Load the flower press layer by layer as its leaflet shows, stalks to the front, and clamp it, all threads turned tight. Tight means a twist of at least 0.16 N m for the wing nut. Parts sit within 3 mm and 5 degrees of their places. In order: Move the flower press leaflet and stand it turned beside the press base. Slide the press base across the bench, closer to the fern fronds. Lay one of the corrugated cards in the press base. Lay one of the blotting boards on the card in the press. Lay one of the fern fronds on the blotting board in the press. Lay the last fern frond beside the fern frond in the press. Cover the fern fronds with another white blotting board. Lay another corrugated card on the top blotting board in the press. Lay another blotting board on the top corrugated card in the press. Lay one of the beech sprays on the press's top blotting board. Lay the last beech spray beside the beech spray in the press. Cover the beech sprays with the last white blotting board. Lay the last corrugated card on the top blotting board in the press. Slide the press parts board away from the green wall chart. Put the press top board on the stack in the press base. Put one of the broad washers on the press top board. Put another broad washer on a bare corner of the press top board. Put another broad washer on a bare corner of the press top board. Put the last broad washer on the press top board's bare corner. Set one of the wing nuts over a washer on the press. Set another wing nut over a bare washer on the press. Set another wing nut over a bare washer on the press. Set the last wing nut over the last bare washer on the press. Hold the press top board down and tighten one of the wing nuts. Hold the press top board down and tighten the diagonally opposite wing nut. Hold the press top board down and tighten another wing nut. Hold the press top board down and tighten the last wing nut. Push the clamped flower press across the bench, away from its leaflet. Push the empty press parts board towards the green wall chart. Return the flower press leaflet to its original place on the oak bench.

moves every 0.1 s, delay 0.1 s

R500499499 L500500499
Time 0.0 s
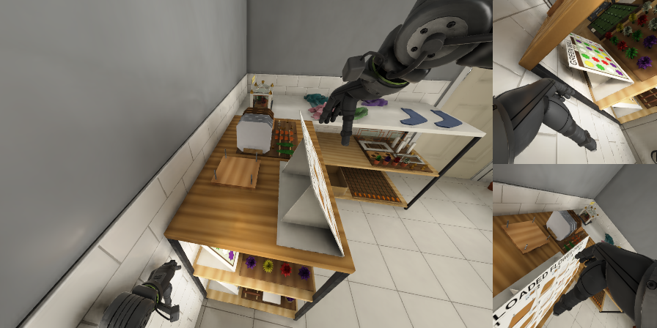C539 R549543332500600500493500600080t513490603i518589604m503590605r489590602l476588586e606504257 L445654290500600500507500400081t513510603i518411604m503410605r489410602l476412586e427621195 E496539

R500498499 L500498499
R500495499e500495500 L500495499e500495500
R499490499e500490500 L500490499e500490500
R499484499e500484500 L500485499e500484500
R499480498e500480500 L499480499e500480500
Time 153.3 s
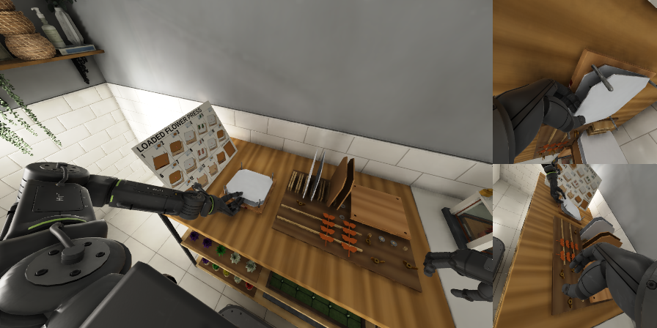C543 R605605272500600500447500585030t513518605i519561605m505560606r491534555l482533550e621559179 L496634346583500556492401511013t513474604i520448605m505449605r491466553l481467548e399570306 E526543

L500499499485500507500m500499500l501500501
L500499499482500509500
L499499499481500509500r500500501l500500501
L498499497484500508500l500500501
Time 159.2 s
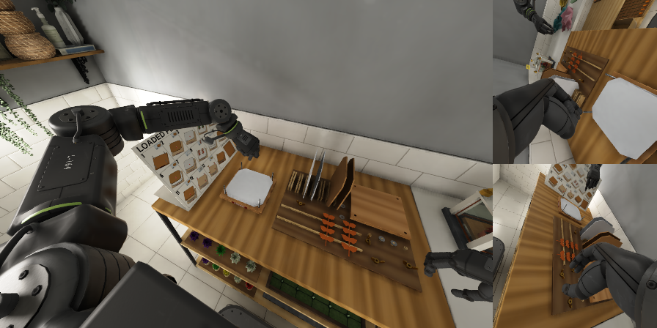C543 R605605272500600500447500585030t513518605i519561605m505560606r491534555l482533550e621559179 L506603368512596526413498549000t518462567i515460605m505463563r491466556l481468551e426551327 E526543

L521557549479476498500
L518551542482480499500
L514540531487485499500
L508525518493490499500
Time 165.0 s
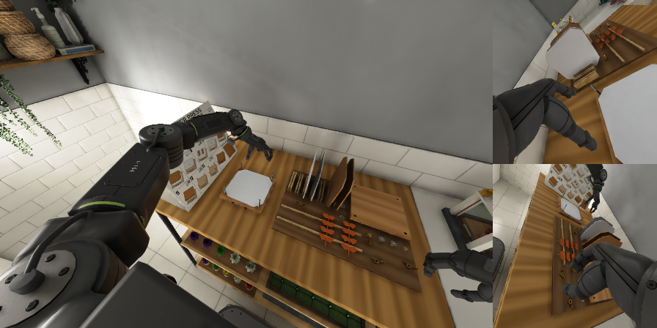C543 R605605272500600500447500585030t513518605i519561605m505560606r491534555l482533550e621559179 L515620387509600499402509515081t513510603i519415605m506411605r491466556l482468550e449564333 E526543

Le502520498
Le503519497
Le504520496
Le506519497
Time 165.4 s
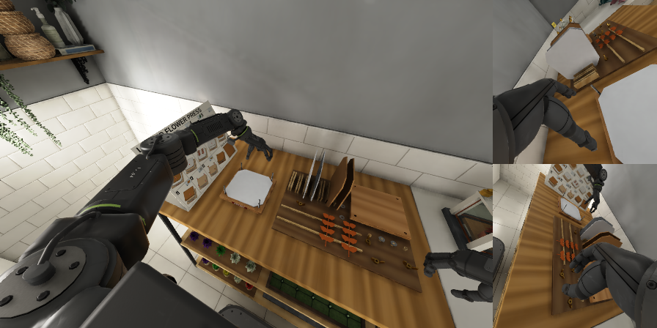C543 R605605272500600500447500585030t513518605i519561605m505560606r491534555l482533550e621559179 L515620387509600499402509515081t513510603i519415606m506411605r491466556l482468550e449571331 E526543

Le506517496
hold
hold
hold
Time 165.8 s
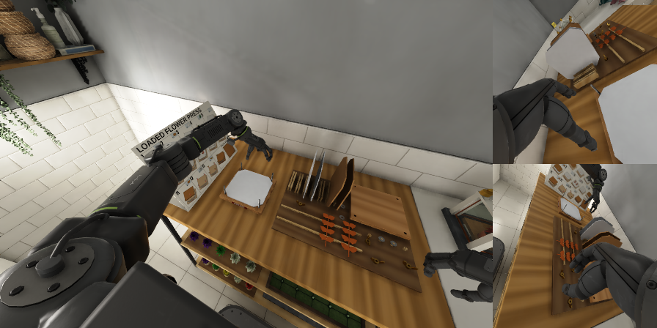C543 R605605272500600500447500585030t513518605i519561605m505560606r491534555l482533550e621559179 L515620387509600499402510515081t513510603i519415606m506411605r491466556l482468550e450576330 E526543

hold
L506495496501501499500t499493501i500501500m500503500
L514489492503501499500t499488501i500506500m500508500
L528480486506503499500t500485501i500509500m500512500
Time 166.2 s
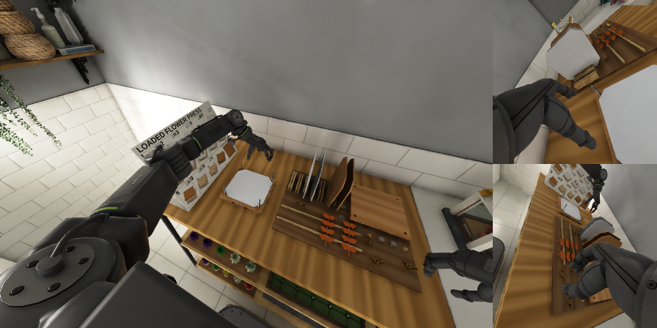C543 R605605272500600500447500585030t513518605i519561605m505560606r491534555l482533550e621559179 L517618386510600500402510515076t513504604i519418606m506414605r491466556l482468550e450576330 E526543

L539472481508504499500t500488500m500512500
L549465477510505499500t500488500i501507499m500512500
L555461474511506498500t500487500i501509499m500512500
L558461473512506498500t500485500i500510500m500512500
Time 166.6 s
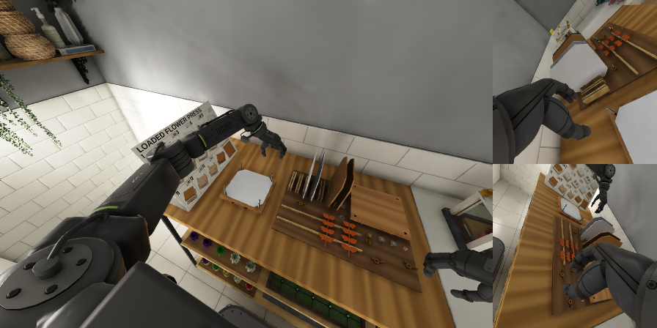C543 R605605272500600500447500585030t513518605i519561605m505560606r491534555l482533550e621559179 L533607379511599511403508522047t513488605i520429605m506429605r491466556l482468550e453573331 E526543

L560464472513506498500t500488500i500512500m500512500e530484503
L561472471513506498500t500491500i500512500m500512500e534485501
L563480470513507498500t500497500i500511500m500506500e539488498
L565489469514507498500t500497500i500506500m500506500e545492495
